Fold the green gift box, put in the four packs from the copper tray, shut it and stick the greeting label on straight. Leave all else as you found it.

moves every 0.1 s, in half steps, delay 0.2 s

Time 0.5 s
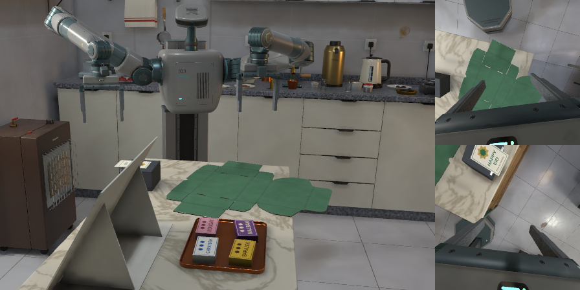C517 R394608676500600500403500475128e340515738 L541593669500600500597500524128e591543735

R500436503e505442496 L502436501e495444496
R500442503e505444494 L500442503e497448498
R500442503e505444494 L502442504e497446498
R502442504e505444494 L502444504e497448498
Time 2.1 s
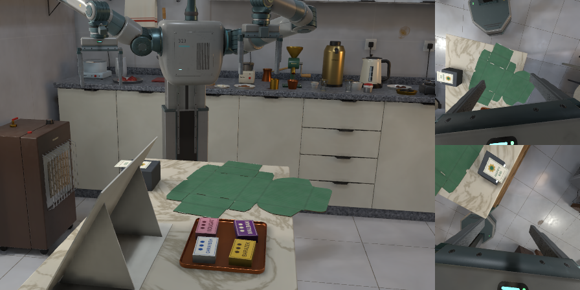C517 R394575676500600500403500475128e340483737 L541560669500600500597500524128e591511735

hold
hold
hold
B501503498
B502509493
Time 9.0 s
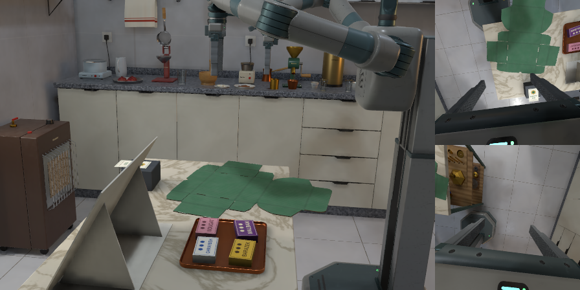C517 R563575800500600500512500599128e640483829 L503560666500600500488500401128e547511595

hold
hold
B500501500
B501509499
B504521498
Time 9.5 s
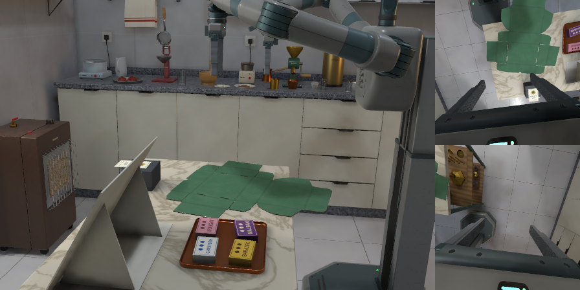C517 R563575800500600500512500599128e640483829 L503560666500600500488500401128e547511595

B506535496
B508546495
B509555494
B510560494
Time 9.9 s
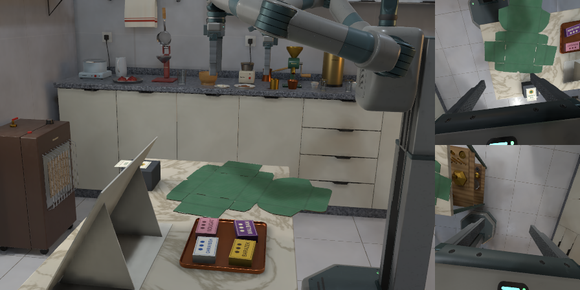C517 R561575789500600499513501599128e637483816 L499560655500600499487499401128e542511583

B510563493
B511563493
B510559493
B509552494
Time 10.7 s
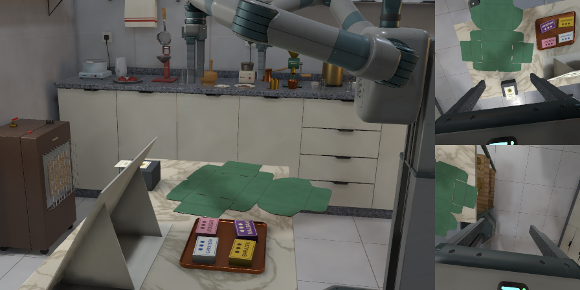C517 R550575748500600500516500599128e629483773 L485561616500600500484500401128e526511544

hold
hold
hold
hold
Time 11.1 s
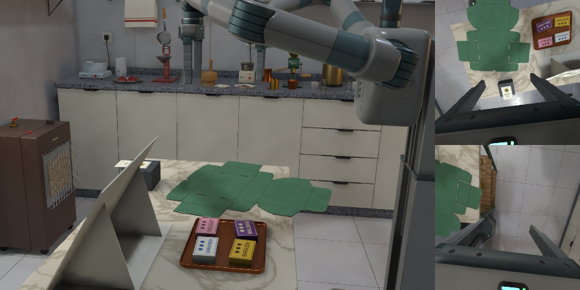C517 R550575747500600500517500599128e629483772 L484560615500600500483500401128e525511543

hold
hold
hold
hold
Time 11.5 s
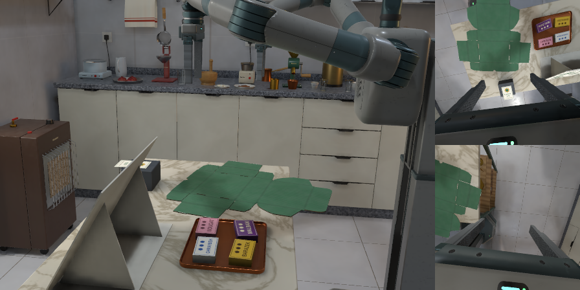C517 R550575746500600500517500599128e628483772 L484560615500600500483500401128e525511542

hold
R501498498
R500500500500498503500
R499504504
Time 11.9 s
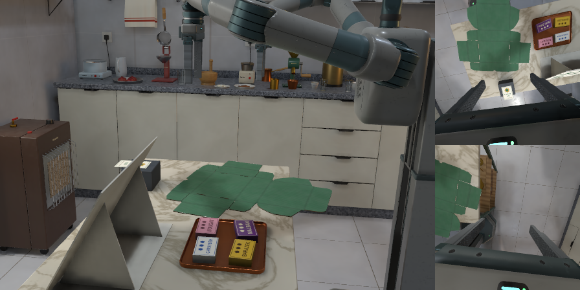C517 R550575747500600500517500599128e628483772 L484560615500600500483500401128e525511543

R499510512501498506500
R498514516501496508500 L502498497
R497520520502496511500
R497524525500494513500e518522516
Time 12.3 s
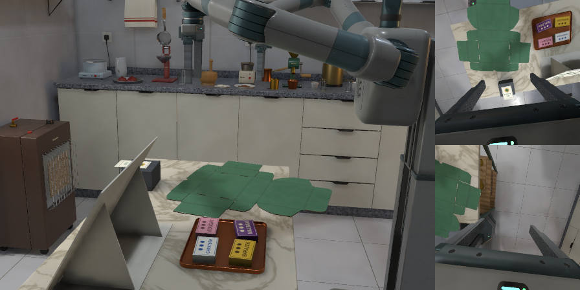C517 R550577748497600500515500599128e630485773 L484560615500600500483500401128e525511542

R495526526501492516500
R493530527503490517500
R491534528501488518500
R490540530503488520500e527544525
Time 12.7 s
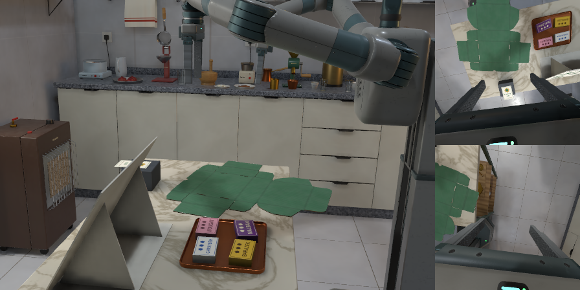C517 R548581753489599500511501599128e634490777 L484560615500600500483500401128e525511542

R489542529502486524500e531550525
R487546525502484524500e531554525
R486548519503482527500e535562526
R483550513501480528500e535570526
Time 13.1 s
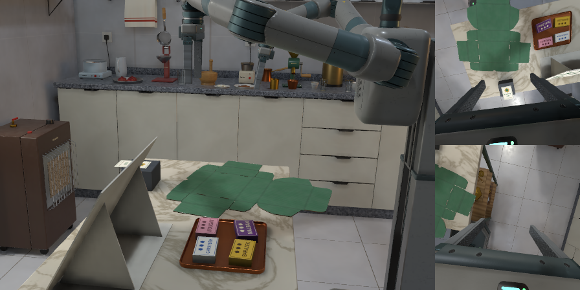C517 R546589758477597500503501600128e641498781 L484560615500600500483500401128e525511542

R482554504502478531500e538576526
R481554496502476531500e537582525
R479554485502472534500e538590523
R476552472503470537500e537594520
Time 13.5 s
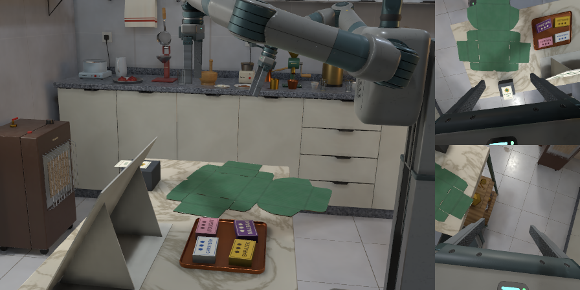C517 R543598760461592496490500600128e647511786 L484560615500600500483500401128e525511542

R471548459505466541500e533602517
R468542446505464544500
R462532434509458549500
R456520425512454554500
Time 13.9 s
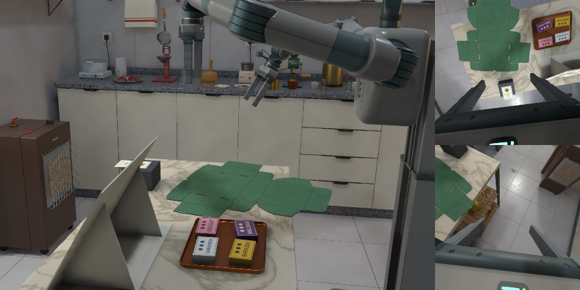C517 R538607755443582489472494596128e653528789 L484560615500600500483500401128e525511542

R449506420522448561500e517628497 Le498502506
R443492423532446564500e509624494
R438476429541446565500e492604491
R436468438550450564500e481598489
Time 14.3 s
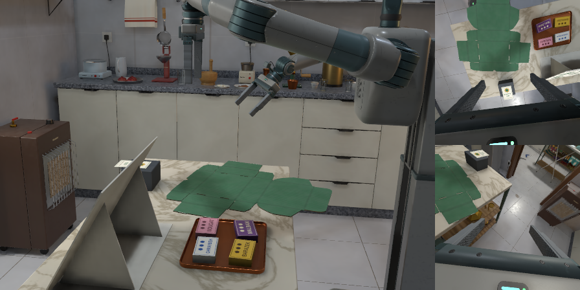C517 R530610744427565479454475585128e657548789 L484560615500600500483500401128e525511542

R436462445554454562500e473580490
R438460449559456561500e466570489
R441458449562458561500e458560489
R444458441566458562500
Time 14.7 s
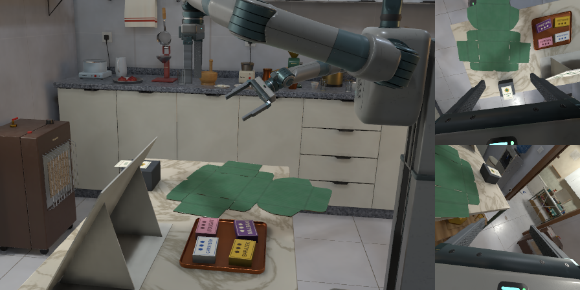C517 R518604733414540469450431552128e653562787 L484560615500600500483500401128e525511542

R447458434569460561500
R450456423571460562500
R455456417572460563500
R460456406573460566500
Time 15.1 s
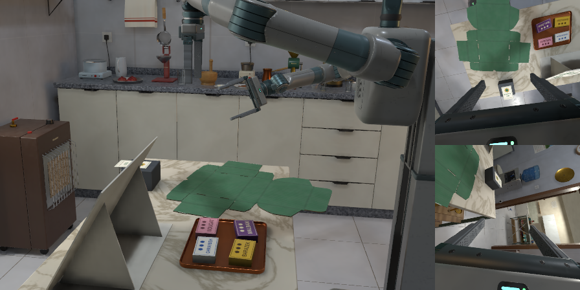C517 R509598725411524461468406514128e645570785 L484560615500600500483500401128e525511542

R466458398574460567500
R474462391574458567500
R479466387576458569500
R486472385575458570500
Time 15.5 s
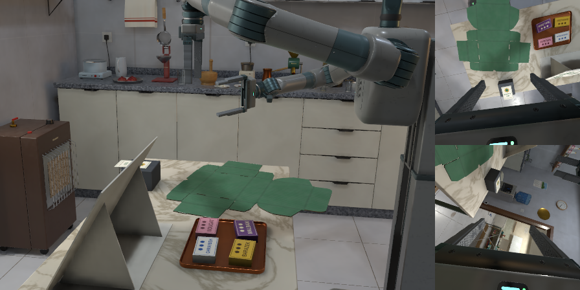C517 R502591707416509446513408464128e633575783 L484560615500600500483500401128e525511542

R491478384574458572500
R497484383574458572500e413494480
R503490385573458573500e410482481
R509496390573458573500e411474479
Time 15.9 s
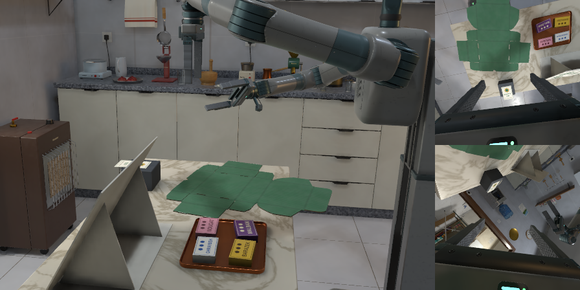C517 R499587690427503431553439441128e619575780 L484560615500600500483500401128e525511542

R514506393571456575500e411464479
R519514400571452572500e413462476
R526526405568450570500e413460473
R531538414567446564500
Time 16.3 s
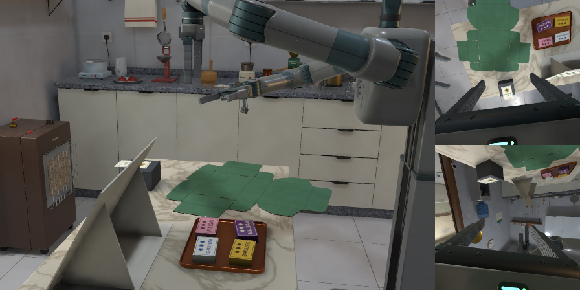C517 R500587672444507417583495444128e605571777 L484560615500600500483500401128e525511542

R537554423566442559500
R542568436568440553500
R544582453568438546500
R543592475567438537500
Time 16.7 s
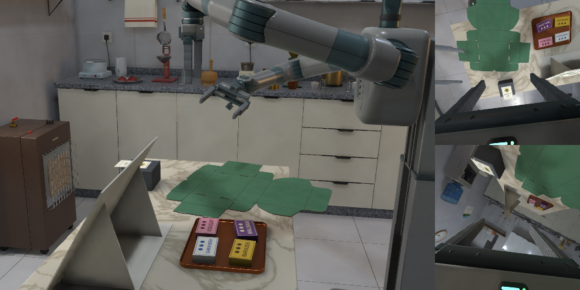C517 R506596656470527409586548485128e591564772 L484560615500600500483500401128e525511542

R538596496567442530500
R531596518567446524500
R523590537566452519500
R514582552564456515500
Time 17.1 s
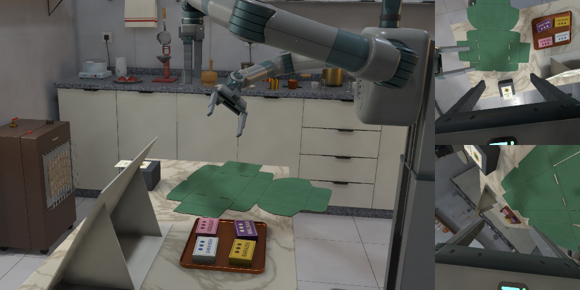C517 R513612654491557418571561535128e580555766 L484560615500600500483500401128e525511542

R504572565563462512500
R497560575562468511500
R489548582560472510500
R484536583556476509500
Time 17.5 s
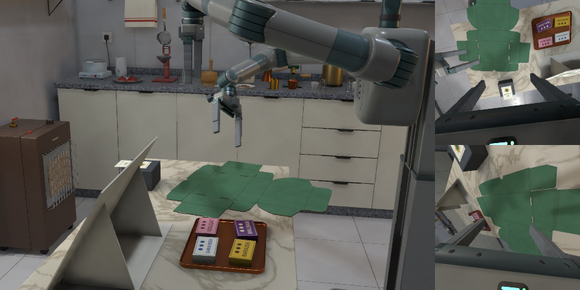C517 R514625664502582443554547570128e572547759 L484560615500600500483500401128e525511542

R481524583551480508500
R478516581547482507500
R478508573544486508500
R477502568540488507500
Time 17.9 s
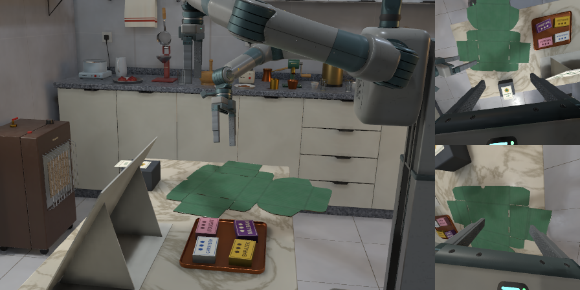C517 R510631678504595471542525587128e566539754 L484560615500600500483500401128e525511542

R479496559535490506500e479482475
R482494551529492504500
R485492541524494505500
R489492532518496503500
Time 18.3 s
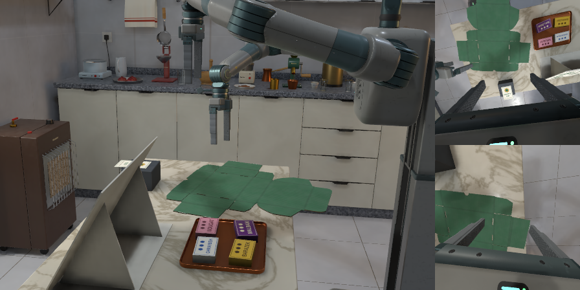C517 R506631689502600491536508593128e563535751 L484560615500600500483500401128e525511542

R493494522513498502500
R498496513
hold
hold
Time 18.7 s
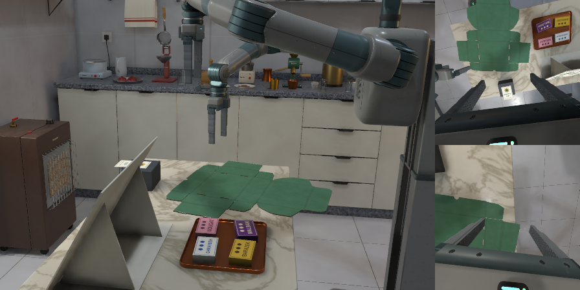C517 R505630693500600500534500594128e562533749 L484560615500600500483500401128e525511542

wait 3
R502496497
hold
R504496498
hold
hold
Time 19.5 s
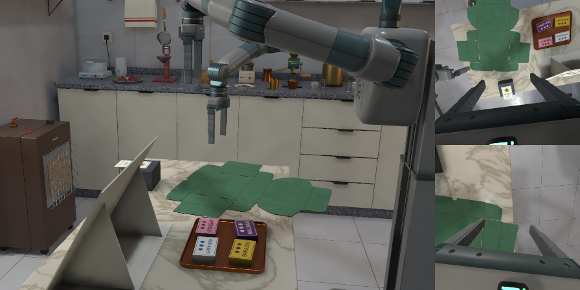C517 R505630693500600500534500594128e562533749 L484560615500600500483500401128e525511542

hold
R501506498500498500479 L495540486500502500483
R501514498500498500460 L486580475500504500467
R501520498500500500465 L479616465500506500500
R501522498500500500476 L477622461500508500483
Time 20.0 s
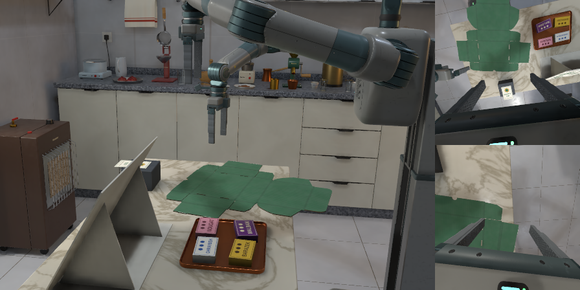C517 R505631694500600500533500594090e562533749 L483566613500600500482500402095e524514541

R503522500 L479624462500508500500
R503520500499500502479 L480622463502508501484
R502520501 L480622463502508501500
R502520501500500500480 L479624462500508500483e501568478
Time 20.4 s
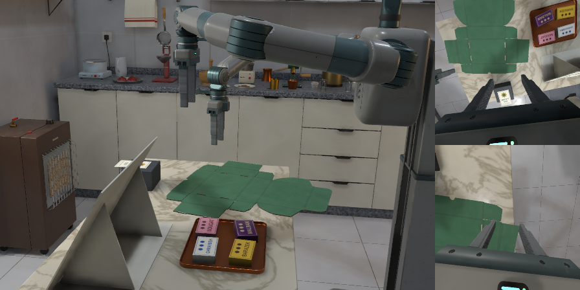C517 R505635693500600500533500594044e562536749 L479587607501600500478500402062e524526535

R503522500 L479624462499508502500e500562487
R501522498500500500483 L476624462499508502484
R503522500 L476624462500508503500
R502522501499500502495 L477622463502508501483
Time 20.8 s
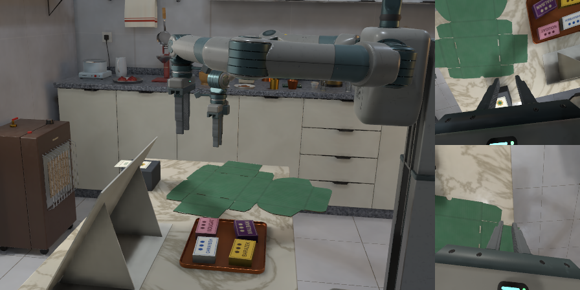C517 R505638694500600500533500594011e561538748 L475605602501600500474500403031e524537531

R500536500 L479624462502508501500
R500552500 L479624465500508500488
R500568497 L479626467499506502500
R500570497e483542475 L483626475499506502500
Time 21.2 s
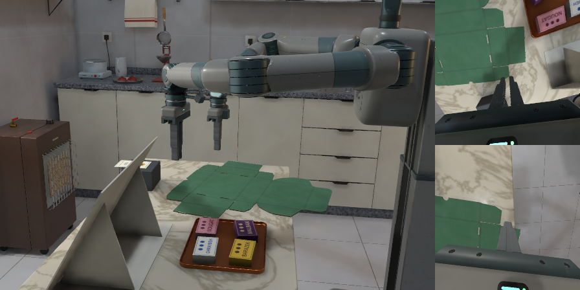C517 R504643694500600499533501594000e561542748 L471626595501600500469500405000e525548530

R500558500502500501500e489534482 L489622484
R500536500e492522487 L495610494
R503524500 L500584497
R501514498 L502554501
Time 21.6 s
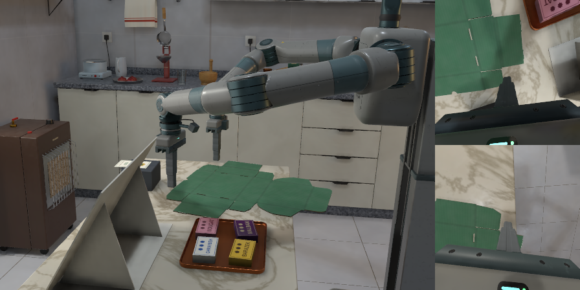C517 R504655693500600500533500594000e559548745 L468648591501600500466500406000e525560533

R503510500 L502526501
hold
hold
R497500490 L503500510
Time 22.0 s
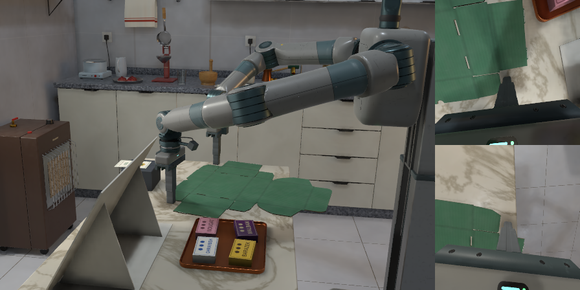C517 R504657693500600500533500594000e559549745 L468657592500600500466500406000e525563534

R493498482 L507498518
R491498478 L506498522
R493496485 L507496518
L506496512
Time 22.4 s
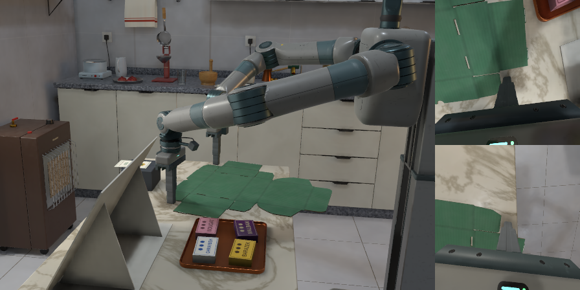C517 R503657692500600500533500594000e558549743 L468657593500600500466500406000e525563535

R501492498 L505492506
R502484497 L505484506
R501476496 L505476506
R499470492 L505468506
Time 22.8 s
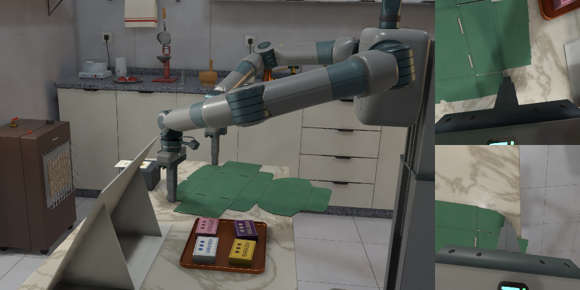C517 R503656691500600500533500594000e558549743 L468656594500600499467499406000e525563536

R498466489 L506466509
R498464486 L506464512
R499464484 L508464516
R496466482 L509464519
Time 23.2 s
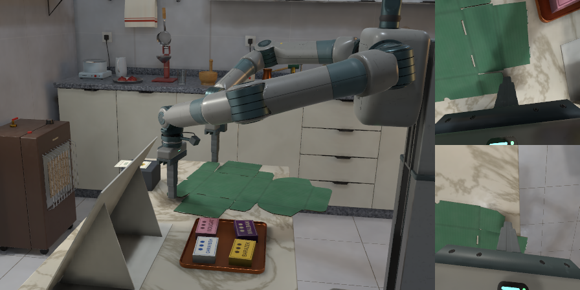C517 R502652690500600501534499594000e558546743 L468652595500600499466499406000e525560535

R497470483 L508468516
R501484498 L503484502
R508504516 L496506485
R511538526 L493538472
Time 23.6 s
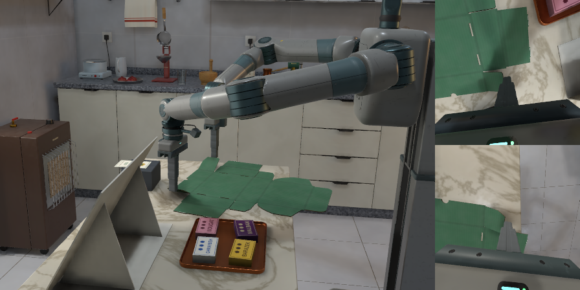C517 R502647688500600501533499594000e557543742 L469647597500600499466499406000e524558535

R511562526 L493560472
R505554506e496532489 L500552493
R498524489 L506524512502500501500
R493484475496500502500 L511484526504500501500
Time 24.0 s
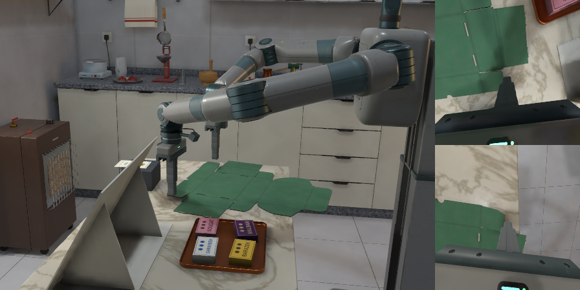C517 R503653692500600500533500594000e559548744 L468654593500600500466500406000e525562535

R493456470492500504500 L514456528508500499500
R487434453482500507500 L520434547519500494500
R478428432473498510500 L527428567527500490500
R469444407463500513500 L535444593535500486500
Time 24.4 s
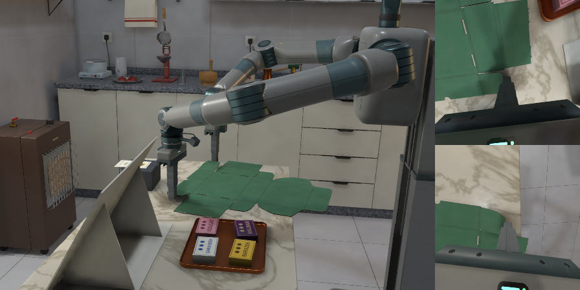C517 R502652689499600498534502594000e558546744 L469651596500600502467502406000e525560534

R463470388459500515500 L542470611539502484500
R462504387459500515500 L541504613541500485500
R462526390462500514500e491564476 L541528610540500487500
R469554407466500512500e491576471 L537554592533500489500
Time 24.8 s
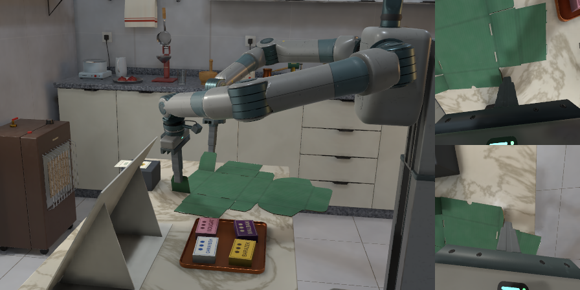C517 R496644672492597476532525591000e559548744 L475644613509597523467525409000e525562535

R476568428474500511500 L531568573526500492500
R488556456 L520554544516500495500
R496524482 L509526519
R507474510503500500500 L498476489499500502500
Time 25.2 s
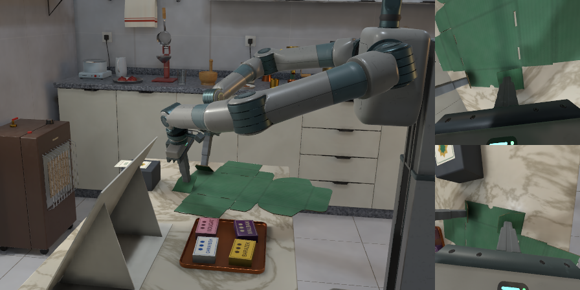C517 R491654659486591461530541586000e557560740 L480653626514591538469541414000e527573539

R515442533510500497500 L491442466489500504500e490454487
R522416554523500492500 L482414444476500509500e483422483
R532408564533500489500 L486406432466500512500
R552422564535500486500 L501420418465500514500
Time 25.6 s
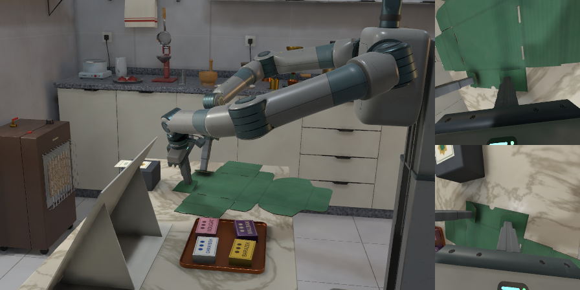C517 R492647663487593466531537588000e558554742 L478647622512593534469536412000e526567536

R576440566532500487500 L517442403467500511500
R597464567528500489500 L534466386473500510500
R612482568524500491535 L545482379478500506535
R614504564518500493500e539476549 L548504381484500505500
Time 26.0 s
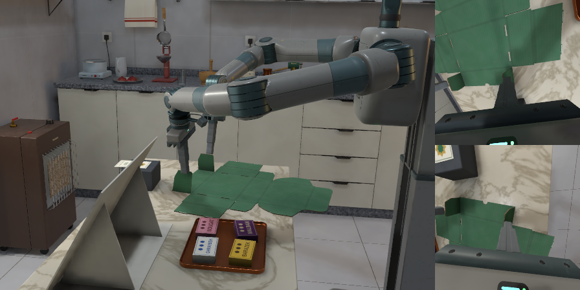C517 R503636673494598483533518593000e560541746 L479636607505599516467517407000e526555528

R611522562512500494540e544492552 L544522386489500502540
R602538560508500496537e545510550 L542540392492500501535
R594552557505500496538e543520546 L538550401494500501528
R577570544 L531570421
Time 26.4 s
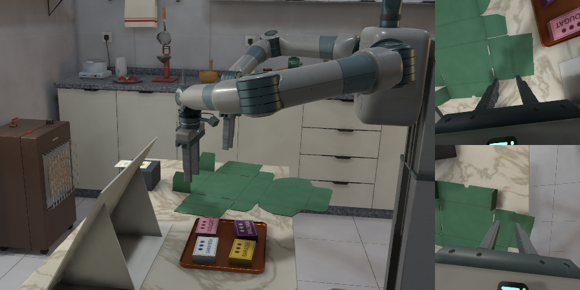C517 R521638684496600492533509594070e567538755 L487639588502600509467509406071e533554513

R556584532 L523584445
R533582517501500498500 L515582469498500499500
R514566508 L505564486
R505538504 L501536496
